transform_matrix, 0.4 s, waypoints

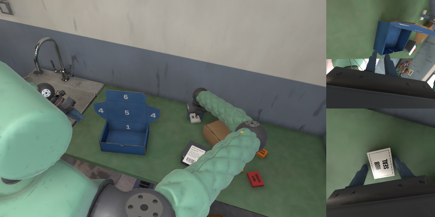R 972 -265 16, 16 7 -99, 42 -91 0, 74. L 625 284 174, 12 -63 -76, 14 -75 65, 22. Base. Camera -113 -320 1111, 70 16 -70, 27 -96 4
right matrix: 0.896 0.416 0.157 0.972 0.410 -0.909 0.071 -0.265 0.172 0.000 -0.985 0.016; gripper: 0.074
left matrix: 0.982 0.143 0.121 0.625 0.187 -0.750 -0.634 0.284 0.000 0.645 -0.764 0.174; gripper: 0.022
base: 0.000 0.000 0.000

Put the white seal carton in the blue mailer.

right matrix: 0.896 0.416 0.157 0.972 0.411 -0.909 0.064 -0.265 0.169 0.007 -0.986 0.016; gripper: 0.068
left matrix: 0.982 0.143 0.121 0.624 0.187 -0.750 -0.635 0.284 0.000 0.646 -0.763 0.174
